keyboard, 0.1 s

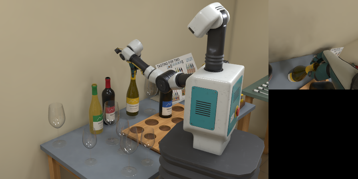R -4 691 1874, 0 100 0, 3 0 100, 20, tips 15 29 126, 22 65 126, 2 63 125, -10 40 66, -22 39 60. Base. Camera 989, 0 39 92, 100 0 0

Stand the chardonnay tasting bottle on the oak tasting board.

> d8 r2 s7 q2 x15
